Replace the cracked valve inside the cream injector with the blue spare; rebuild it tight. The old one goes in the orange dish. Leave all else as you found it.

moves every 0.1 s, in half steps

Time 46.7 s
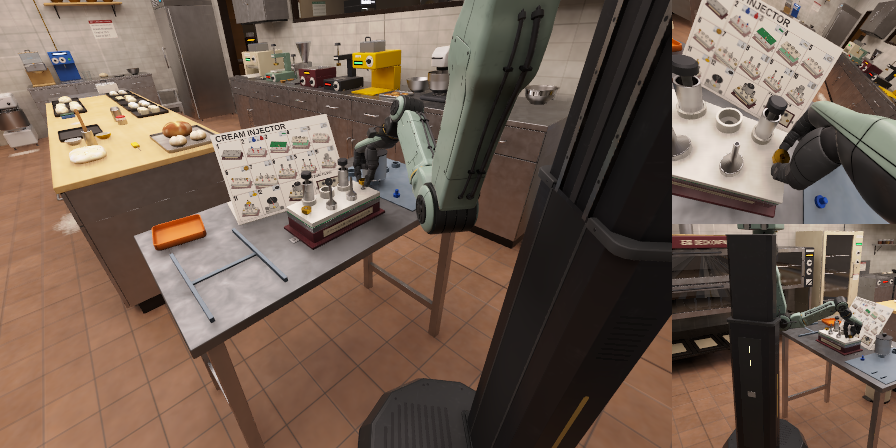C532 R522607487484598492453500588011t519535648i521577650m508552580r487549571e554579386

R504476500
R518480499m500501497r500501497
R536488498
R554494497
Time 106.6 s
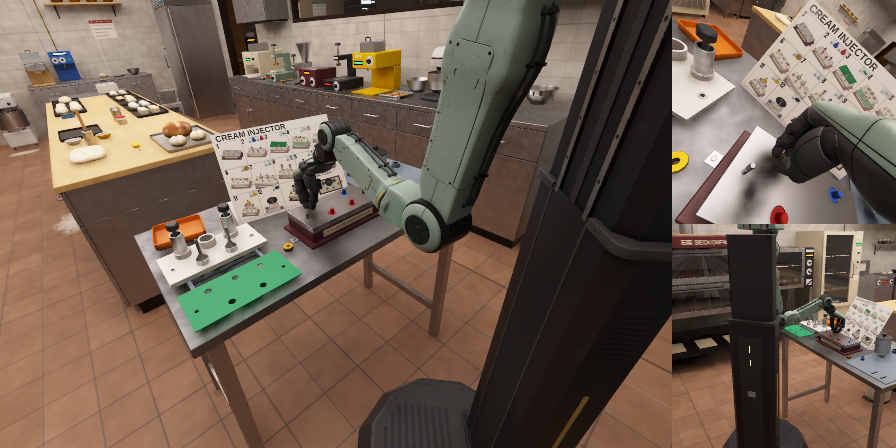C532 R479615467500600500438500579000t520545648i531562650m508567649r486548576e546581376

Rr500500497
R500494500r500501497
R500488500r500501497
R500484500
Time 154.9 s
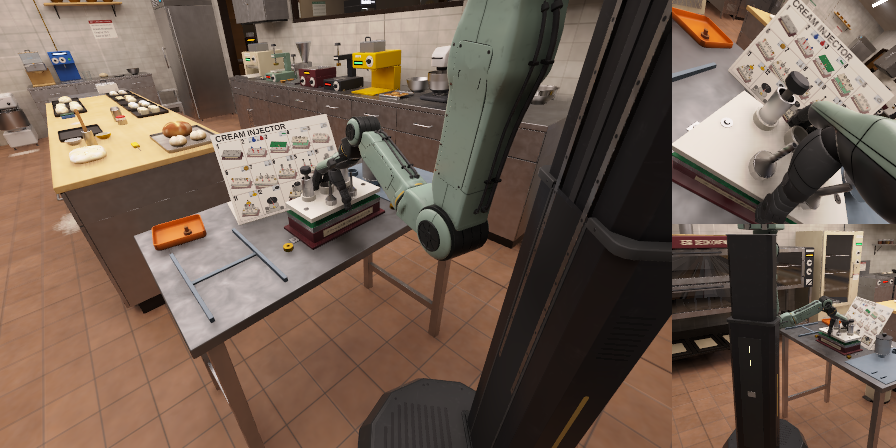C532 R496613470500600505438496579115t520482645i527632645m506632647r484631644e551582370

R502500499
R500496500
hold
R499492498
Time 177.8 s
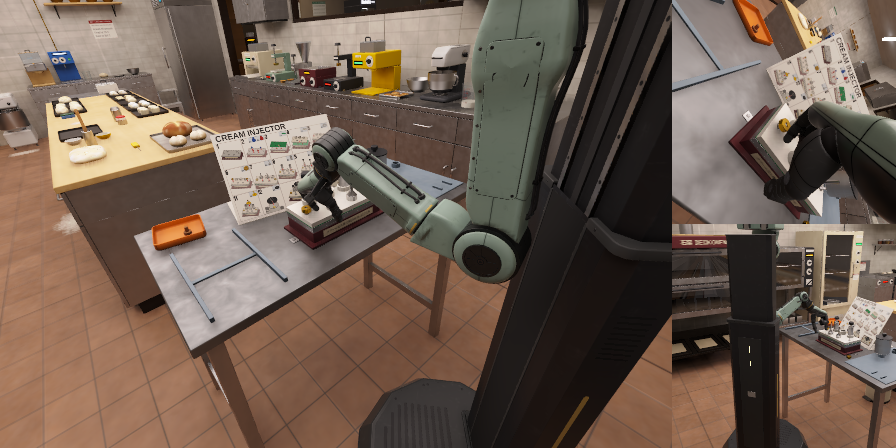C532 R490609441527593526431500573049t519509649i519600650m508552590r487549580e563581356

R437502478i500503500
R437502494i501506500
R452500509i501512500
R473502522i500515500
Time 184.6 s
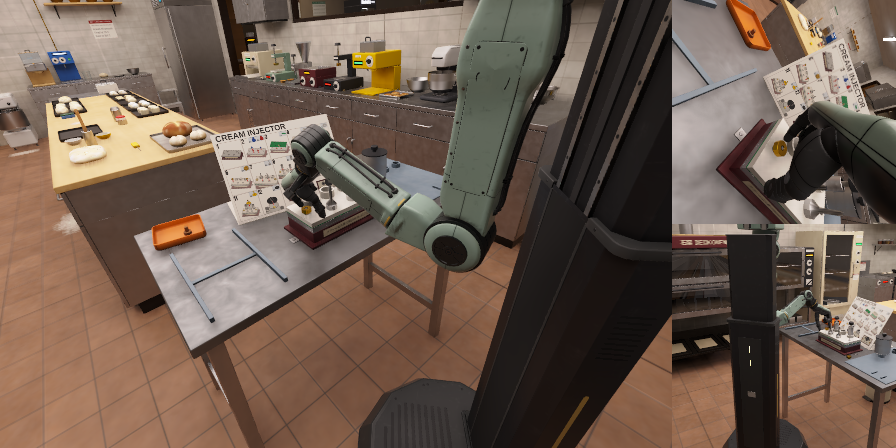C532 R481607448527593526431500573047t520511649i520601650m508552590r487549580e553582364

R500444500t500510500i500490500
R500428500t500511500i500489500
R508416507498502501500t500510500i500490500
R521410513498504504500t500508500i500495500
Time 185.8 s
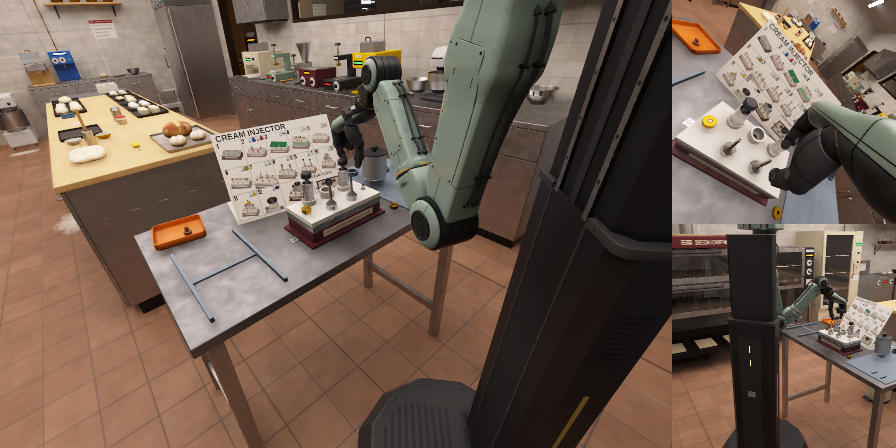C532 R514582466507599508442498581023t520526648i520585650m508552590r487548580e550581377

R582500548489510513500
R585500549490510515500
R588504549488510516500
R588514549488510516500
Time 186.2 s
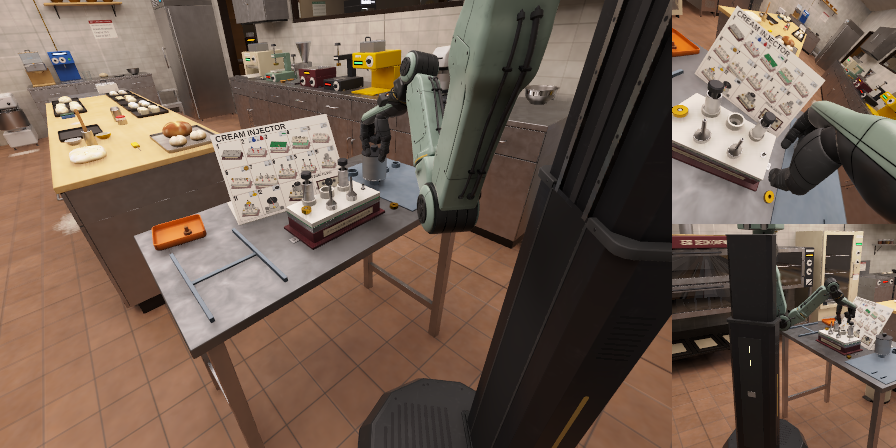C532 R532582477495600499448498585024t520526648i520586650m507552590r487548580e554579386

R585528549489510513500
R572552542491508512500
R554572531493506508500
R536588519496504505500
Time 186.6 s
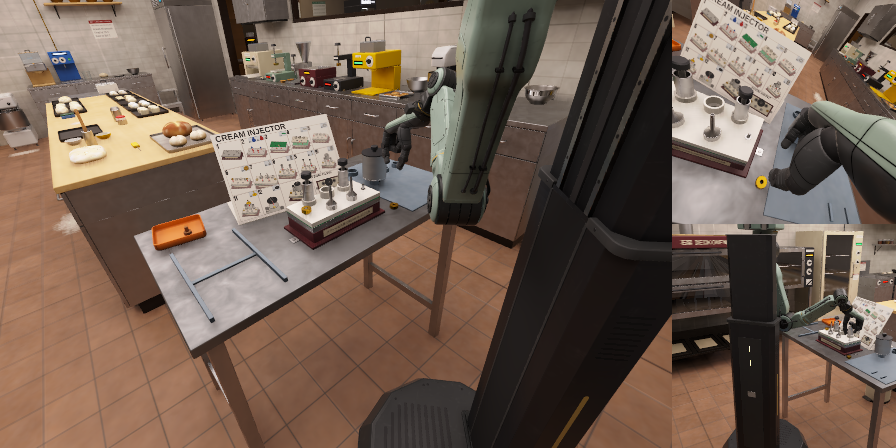C532 R547595485485599492452500588024t520526648i520586650m507552590r487548580e559578390

R517594509
R505592502502502499500
R499582498502502499500
R497566499
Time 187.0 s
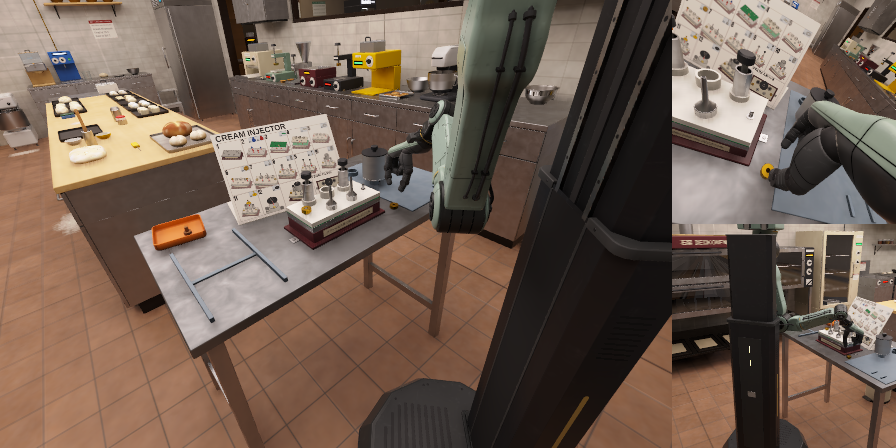C532 R548614486484598491453500588024t520526648i520586650m507552590r487548580e559579385

R497550499
R498528497
hold
hold
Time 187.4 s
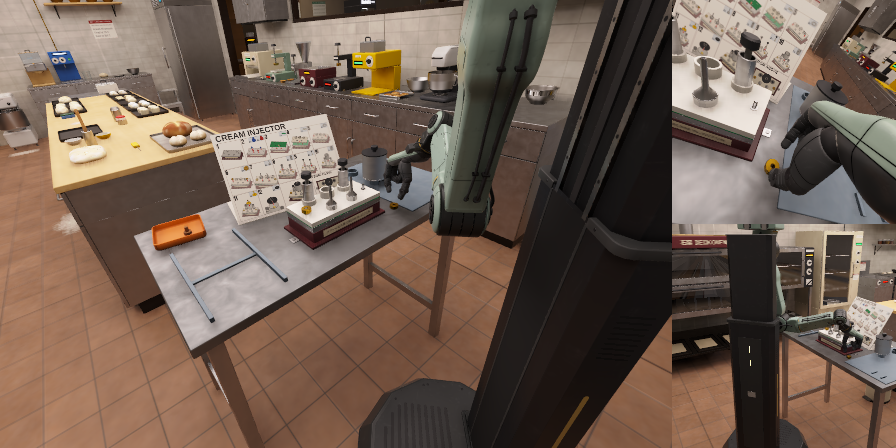C532 R548619485485598492453500588024t520526648i520586650m507552590r487548580e559580383

R500500500
R500502500
R500514500
R500526500
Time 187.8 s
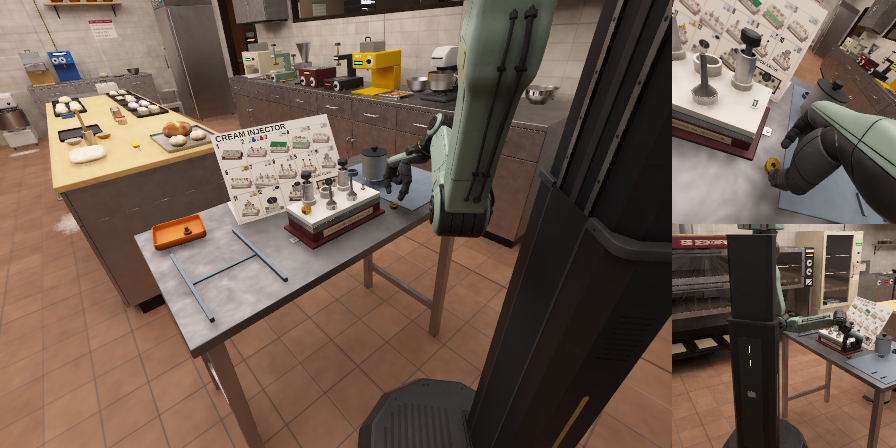C532 R548621485485599492453500588024t520526648i520586650m507552590r487548580e559580383

R499534498500498500500
R499538498
R500534500
R500526500
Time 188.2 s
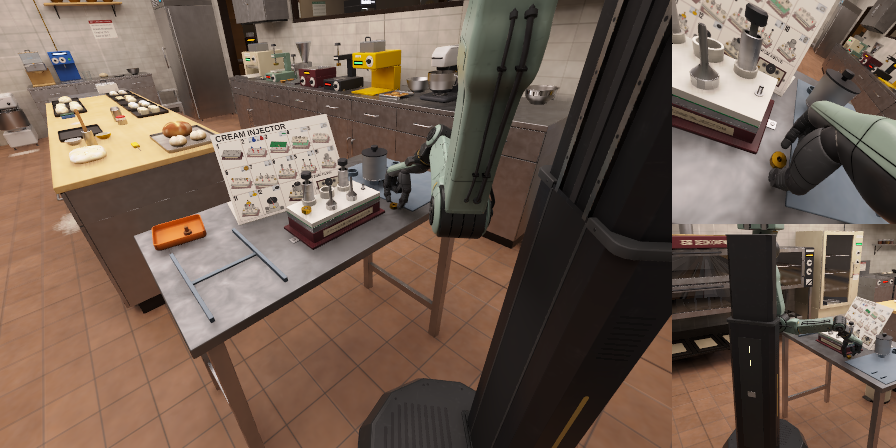C532 R548629485485598492452500588024t520526648i520586650m507552590r487548580e559580382

R499518498
R499512498
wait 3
Rt500502500
Rt500505500i500497500
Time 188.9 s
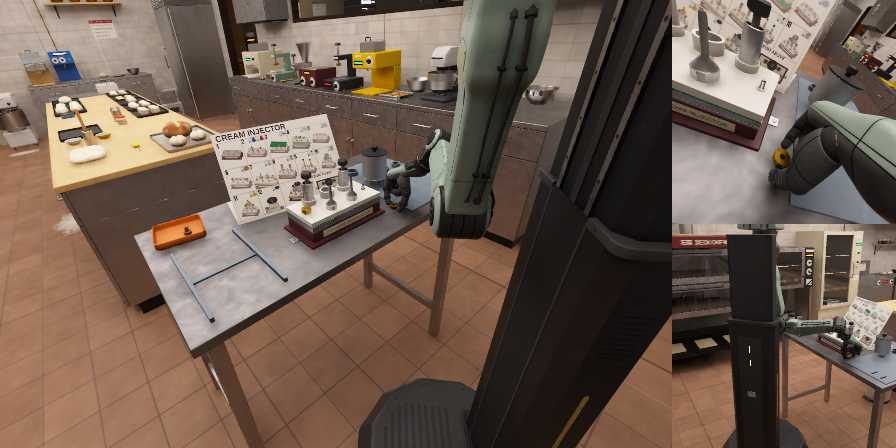C532 R548631485485599492452500588024t520526648i520586650m507552590r487548580e558580381

hold
Rt500504500i500497500
Rt500503500i500496500
Rt500503500
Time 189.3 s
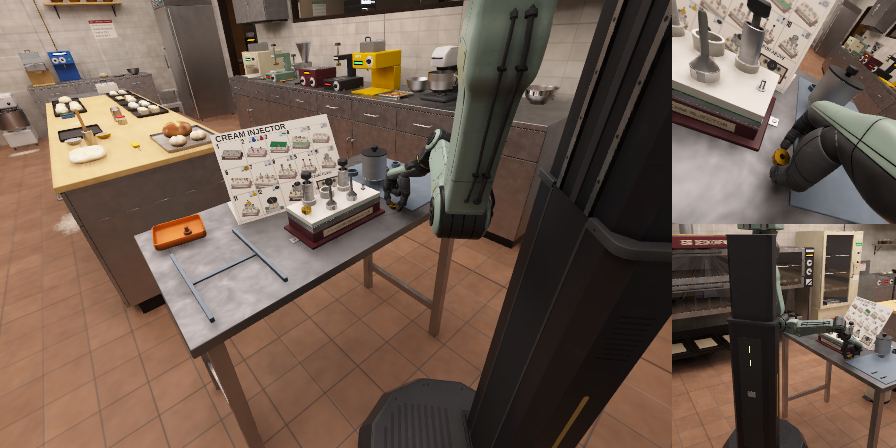C532 R548631485485599492452500588017t520531648i520583650m507552590r487548580e558580381

Rt500503500i500496500
Rt500503500i500496500
Rt499504500i500496500
Rt499500500i499500500
Rt500504499i500496499m500500499r500500499
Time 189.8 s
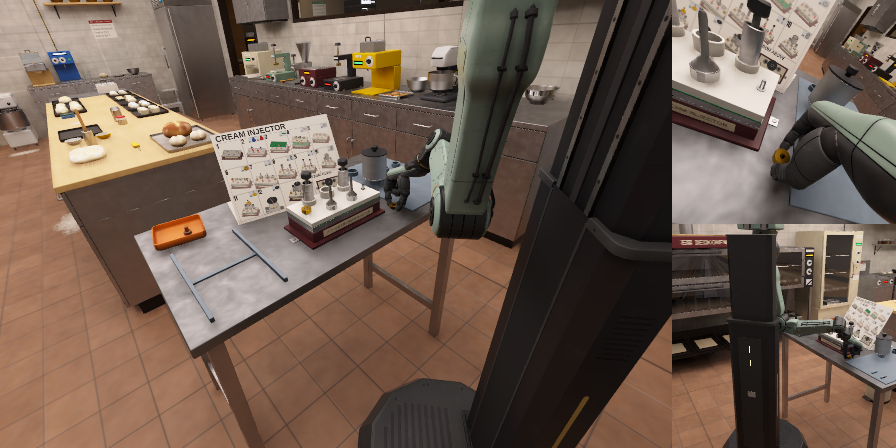C532 R548631485485599492452500588012t520534649i520579650m507552590r487548580e558580381

Rt501509498i501491498m501500496r500500496
Rt501512497i502488497
Rm500500496r500500496
Rt501512497i502488497m500500496r500500497
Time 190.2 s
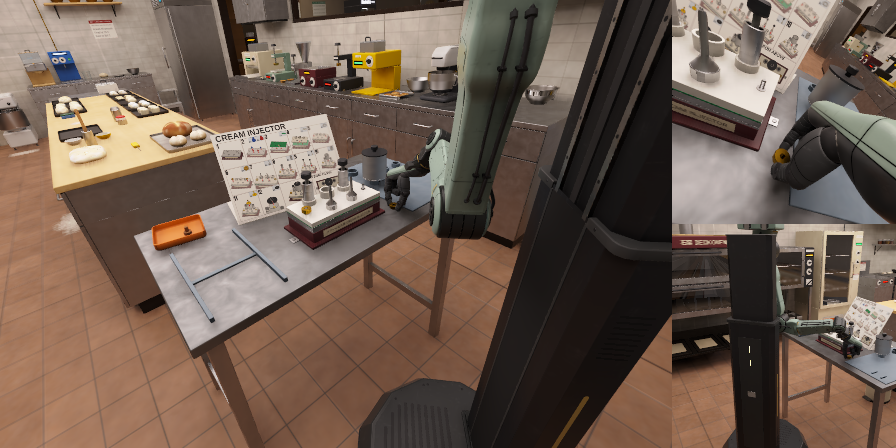C532 R548631485485599492452500588011t520536648i521578650m508552586r487548576e558580381

R500494500t501512497m500500496r500500497
R500484500m500500496r500500497
R500474500m500500496r500501497
R500466500
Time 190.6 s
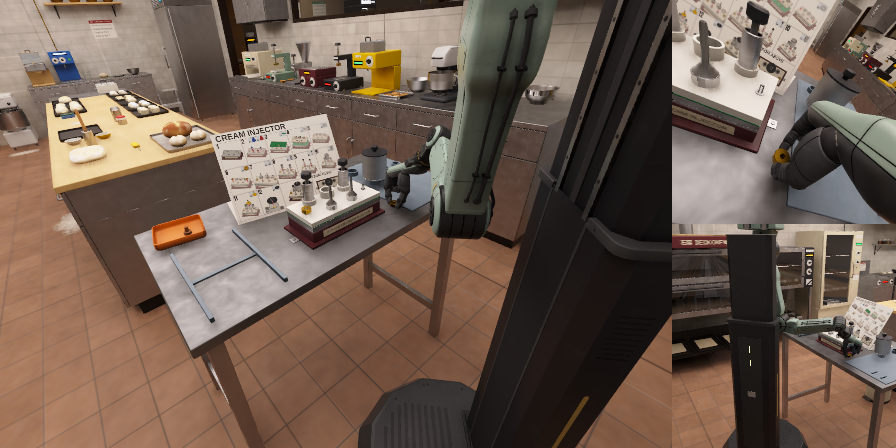C532 R548628485485599492452500588010t520536648i521577650m508552580r487549572e558580381

R500456500m500500497r500501497
R500446500
R500434500m500501498r500501497
R493424499
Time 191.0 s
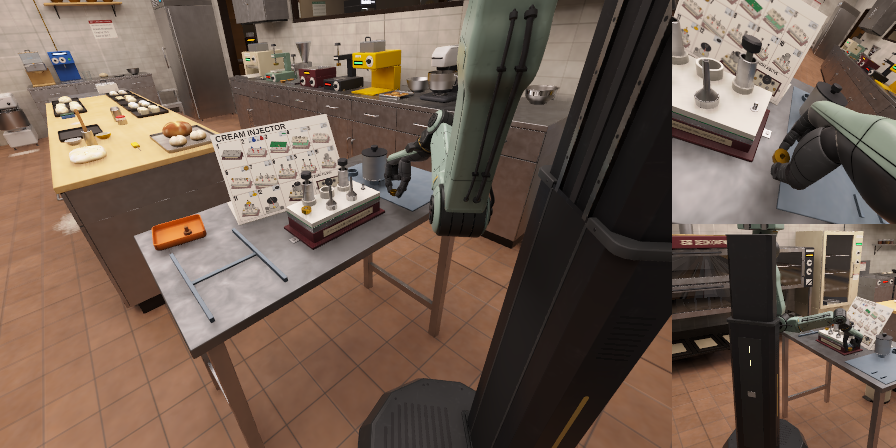C532 R548616485485599492453499588011t520536648i521577650m508553577r487550569e559580383

R469426502
R443440505m500501499r500501499
R427464505
R422486505
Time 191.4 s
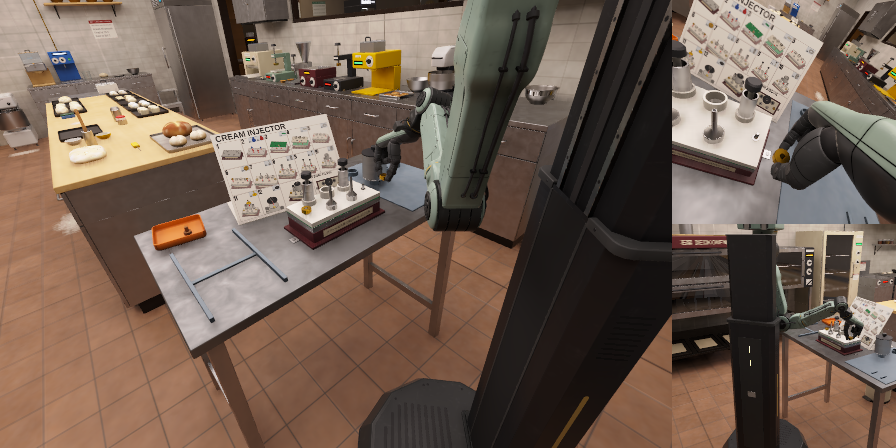C532 R537603486485599492453500588011t520536648i521577650m508554576r486551567e557579387

R430496505
R443500505
R458508503
R470514501
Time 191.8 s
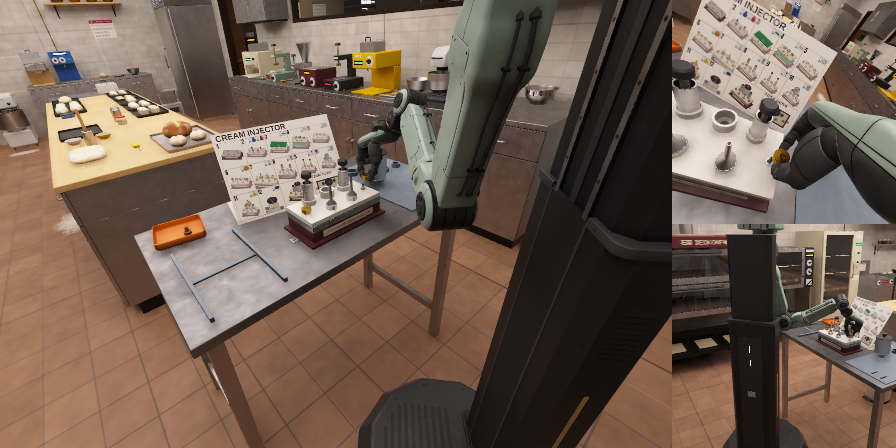C532 R525603487485599492452500588011t520536648i521577650m508554576r487551567e554579387

R486510499
hold
hold
hold
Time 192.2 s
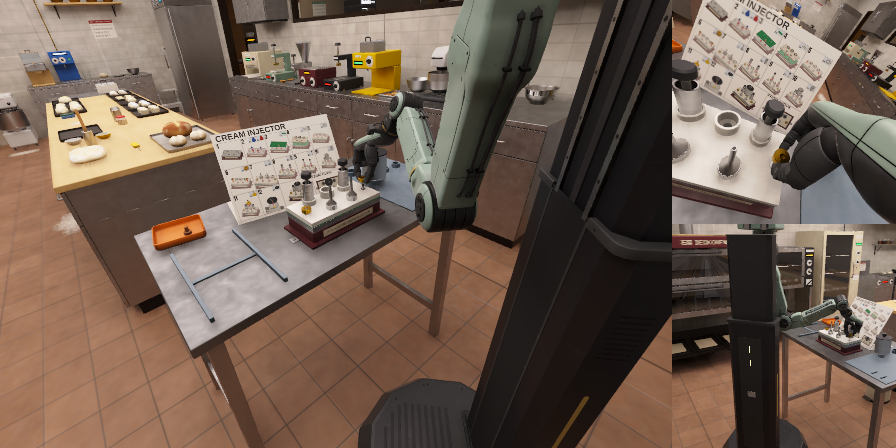C532 R522605487485599492452500588011t520536648i521577650m508554576r487551567e553579387

R502500499
R501504497
R501506497
R501506497
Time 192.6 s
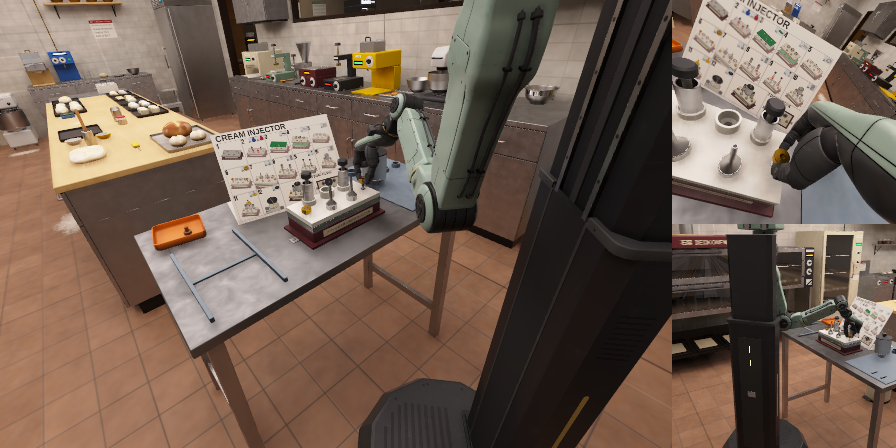C532 R522606487485599492452500588011t520536648i521577650m508554576r487551567e554579386

R500506500
R500508500
R500510500
R500510500
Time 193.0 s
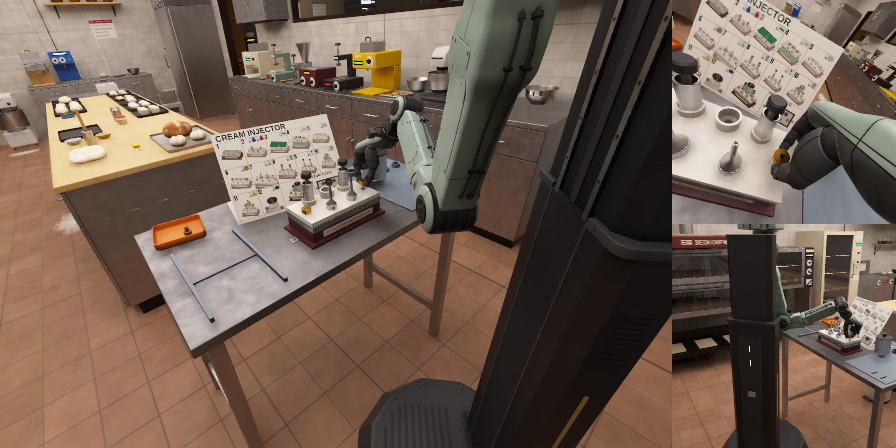C532 R522608487485599492452500588011t520536648i521577650m508554576r487551567e554579386

R500510500
R499508498
hold
hold
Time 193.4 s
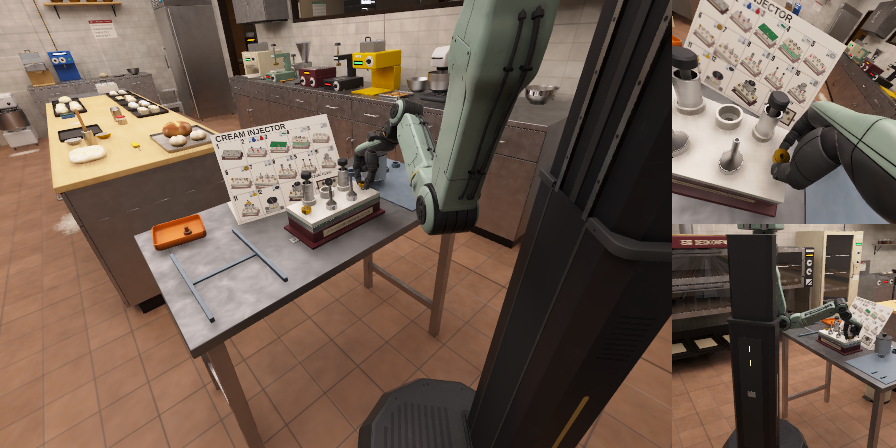C532 R522609487485599492452500588012t520535649i521578650m508554576r487551567e554580385

hold
Rt501506499i501494499
Rt500499500i500499500
Ri500501500
hold
Rt500499500i500501500
hold
Rt500495500i499505500m500500501r500500501
Rt500491500i499508500m500499506r500498506
Rt500489500i499511500m500499507r500497508
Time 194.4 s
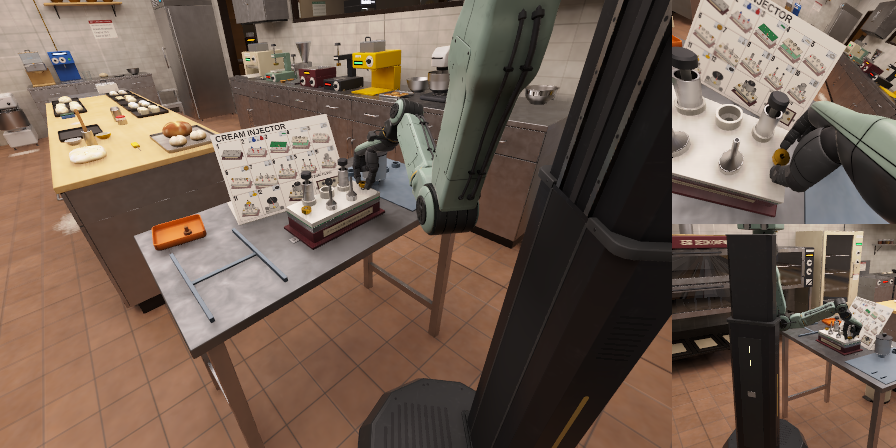C532 R522609487485599492452500588021t520529649i520584650m508554578r487551569e554580385

Rt500489500i500511500m500500507r500497508
Rt500489500i500511500m500500507r500499506
Rt500488500i500511500m500499506r500500504
Rt500490500i500508500
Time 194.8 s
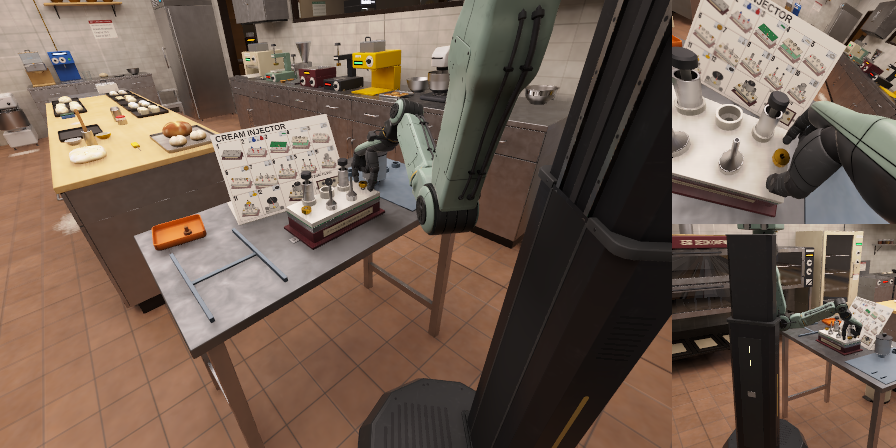C532 R522609487485599492452500588042t519515649i520598650m508553587r487548578e554580385

Rm500500502r500500502
hold
hold
R504500495
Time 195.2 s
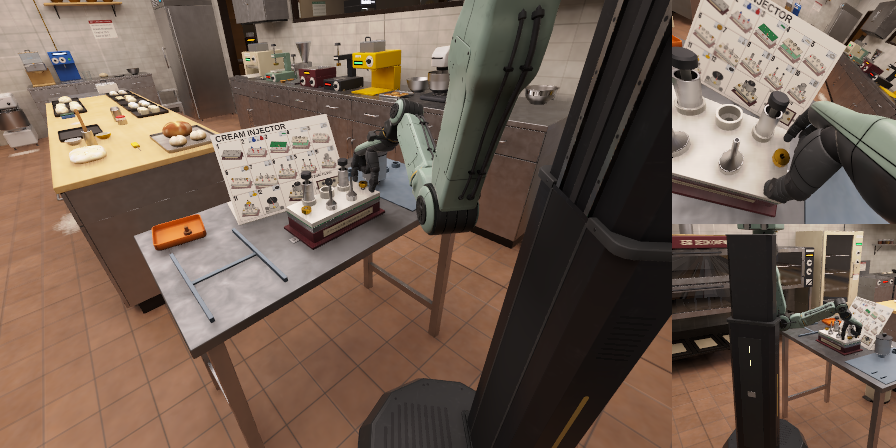C532 R522609487485599492452500588050t520509649i520603650m508553589r487548580e554580385

R507498489
R509496483
R511494482
R530496476
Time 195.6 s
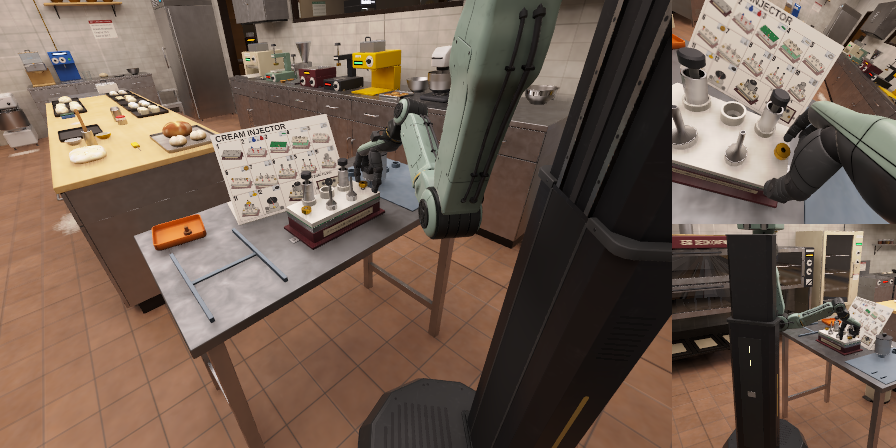C532 R525608483485599492452499588050t520509649i520603650m508553589r487548580e554580382

R562500463
R565500461
R541500463i500494500
R500500472
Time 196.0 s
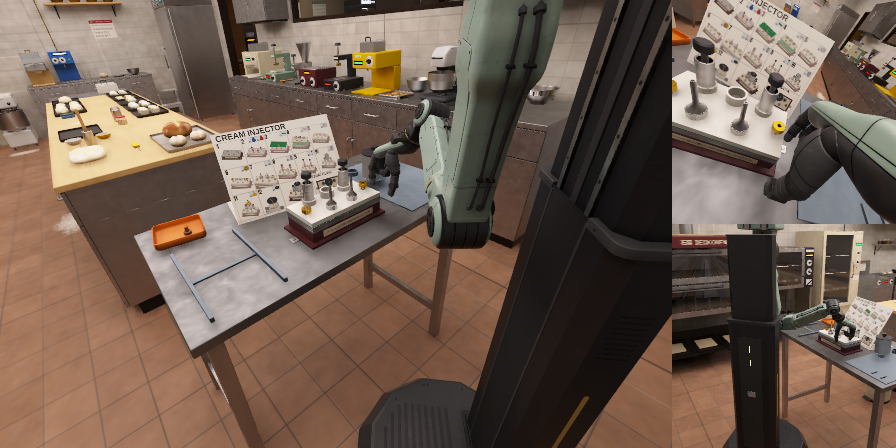C532 R536608475484598493453499588050t519509649i519603650m508553589r487548580e556581375

R455502477
R435502491
R437500506i501504500
R451500519i501511500
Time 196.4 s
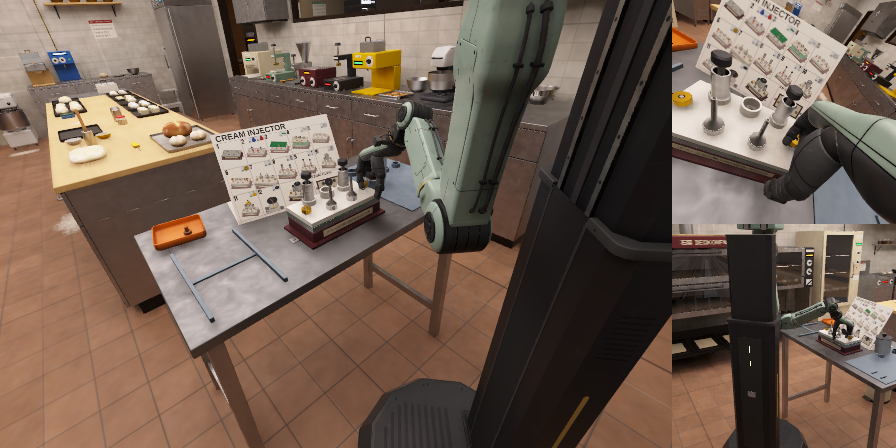C532 R523609474485599492452500588047t520509649i520597650m508553589r487548580e554581373

R472500527i500513500
R506500527i500505500
R543500524i500499500
R560498512
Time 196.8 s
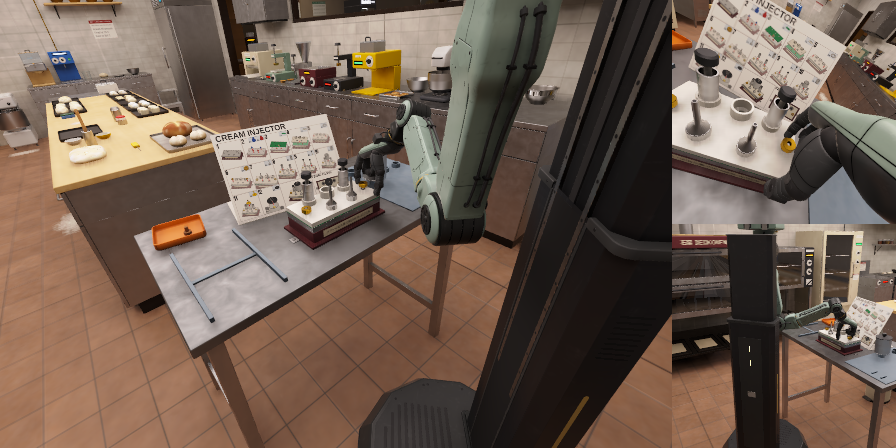C532 R526609479485598492452500588054t519509649i521612649m508553589r487548580e554581378

R563498497i498494500
R553500479i498488501
R533502470i500488501
R498500471i500497500
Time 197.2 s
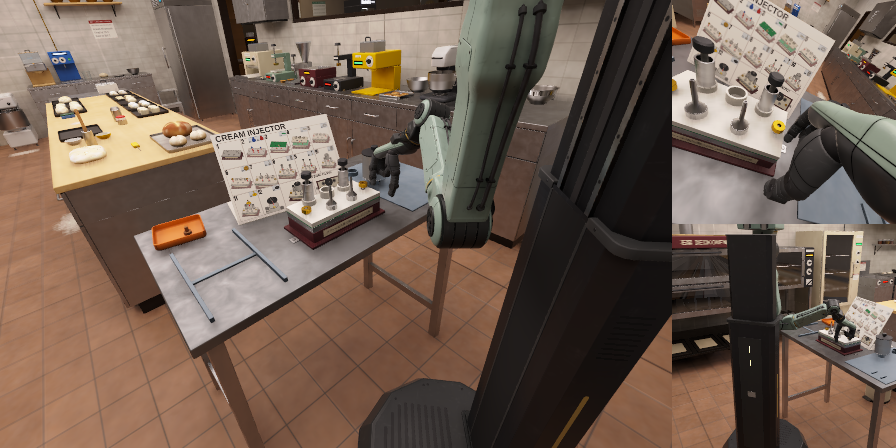C532 R536609475484598492453499588049t519509649i519601650m508553589r487548580e556581375

R455500477i500501500
R435502491
R437500506i501504500
R451500519i501511500
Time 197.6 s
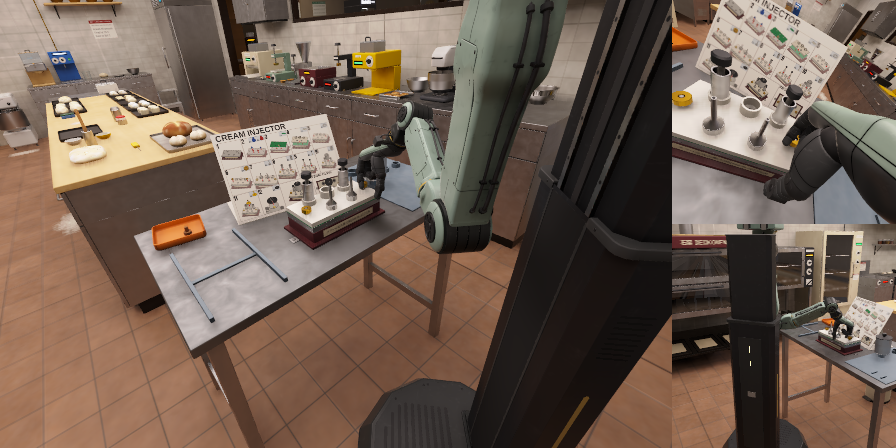C532 R523609474485599492452500588047t520509649i520596650m508553589r487548580e554581373

R472500527i500513500
R506500527
R542500522i500499500
R560498512
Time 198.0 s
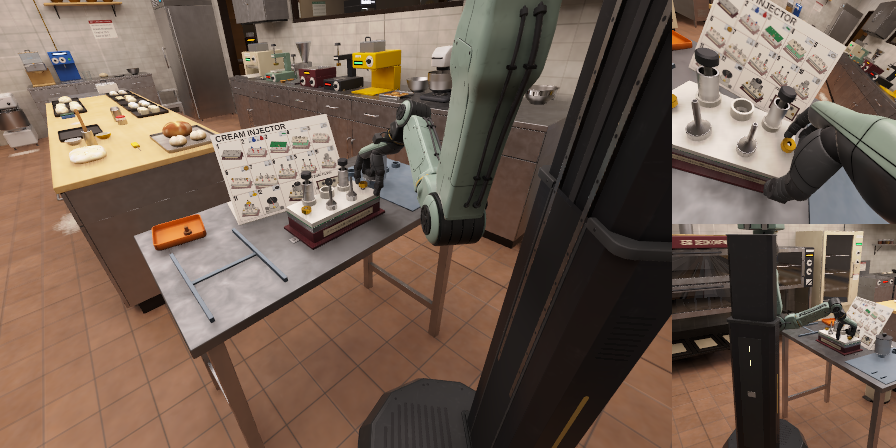C532 R525609479485598492452500588053t519509649i521609650m508553589r487548580e554581378

R563500497
R553500479i498488501
R532502471i500488501
R496500472i500496500
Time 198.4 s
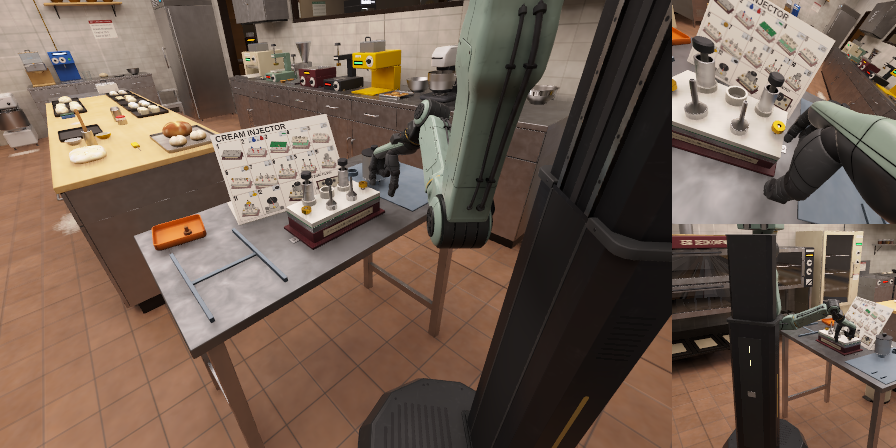C532 R536609475484598492453499588049t519509649i519601650m508553589r487548580e556581375

R457500476i500501500
R437502490
R437500506i501504500
R451500519i501511500
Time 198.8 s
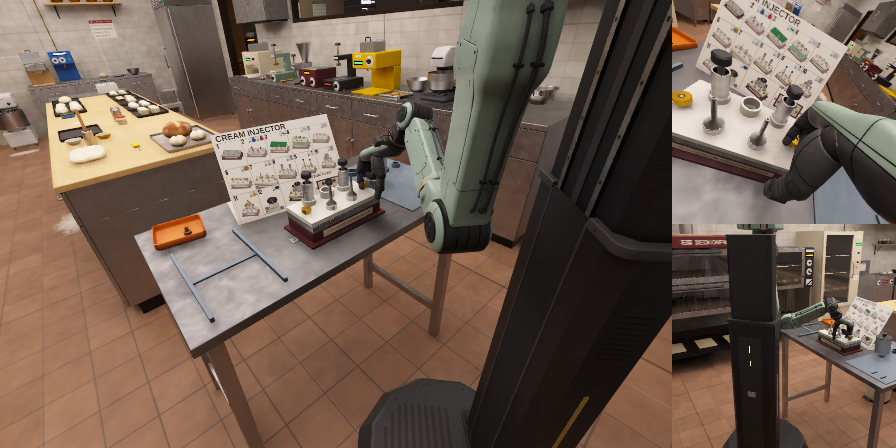C532 R523609474485599492452500588047t520509649i520596650m508553589r487548580e554581373

R472500527i500513500
R506502527
R542500522i500499500
R548498516
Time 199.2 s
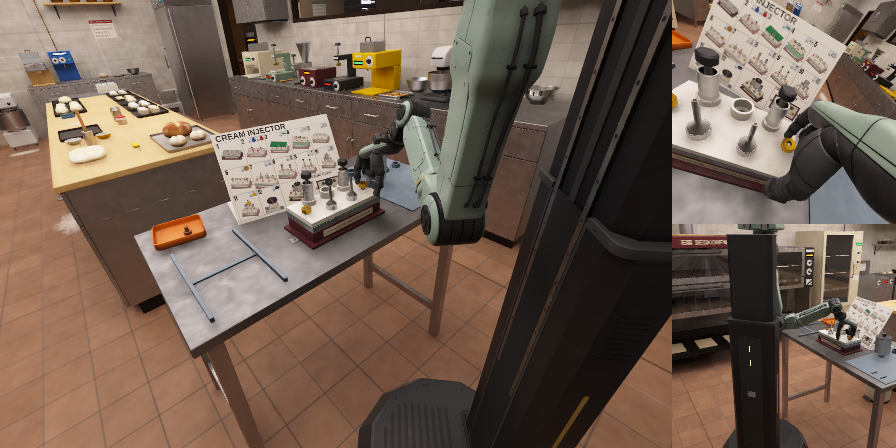C532 R526609479485598492452500588054t519509649i521611650m508553589r487548580e554581378

R528498509i498493500
Ri498489500
R502500496i499489501
Ri500489501
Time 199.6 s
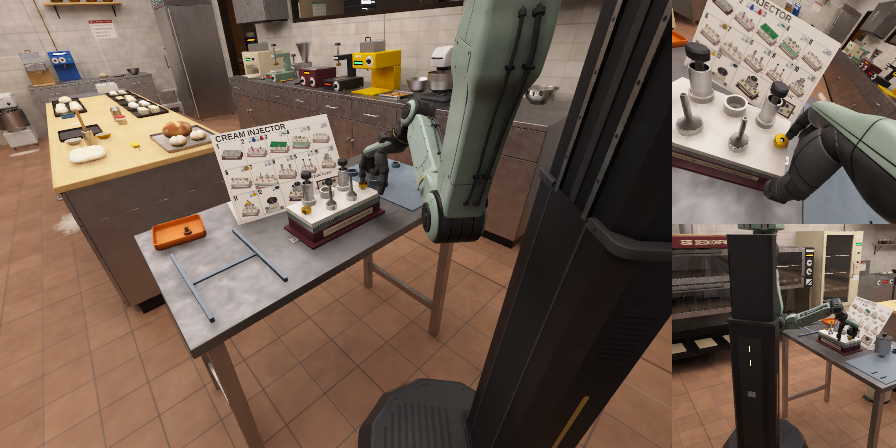C532 R528609480485598492453500588053t519509649i518608649m508553589r487548580e555581379

Ri501488501
Ri502488500
R511502491i502487500
R533502481i503487500
